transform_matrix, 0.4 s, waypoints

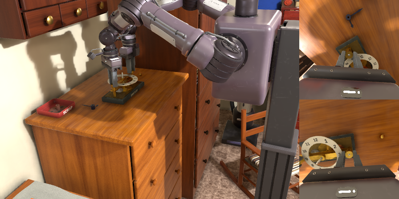R 598 -129 88, 0 0 -100, 1 -100 0, 24. L 583 47 88, 0 0 -100, 85 -52 0, 23. Base. Camera -125 1020 574, 43 -79 -43, -89 -46 -4
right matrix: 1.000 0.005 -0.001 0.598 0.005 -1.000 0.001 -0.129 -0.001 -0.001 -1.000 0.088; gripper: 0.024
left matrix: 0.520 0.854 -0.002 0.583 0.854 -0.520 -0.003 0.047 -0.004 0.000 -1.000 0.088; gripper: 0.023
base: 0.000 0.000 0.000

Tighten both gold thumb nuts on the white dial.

right matrix: 1.000 -0.006 0.006 0.598 -0.006 -1.000 -0.002 -0.131 0.006 0.002 -1.000 0.089; gripper: 0.034
left matrix: 0.520 0.854 -0.003 0.583 0.854 -0.520 -0.003 0.047 -0.004 -0.001 -1.000 0.088; gripper: 0.034
